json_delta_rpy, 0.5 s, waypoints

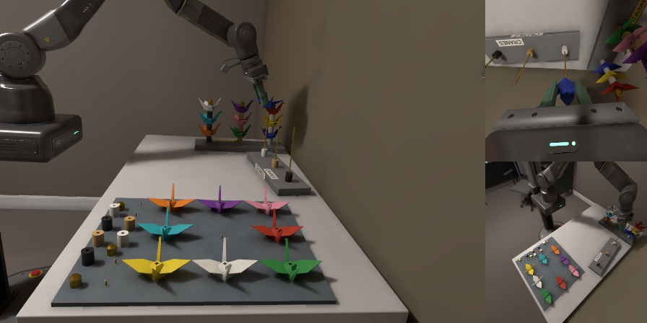R 765 151 226, 38 7 -92, -19 98 0, 34. Base. Camera 598 -1026 381, 9 95 -31, 99 -7 7

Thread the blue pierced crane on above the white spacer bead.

{"arm": {"position": {"x": 0.2, "y": 0.2, "z": -50.2}, "rotation": {"roll": -0.1, "pitch": 0.2, "yaw": -1.7}}, "base": {"forward": -0.1, "left": -0.1, "turn_left": 0.0}}
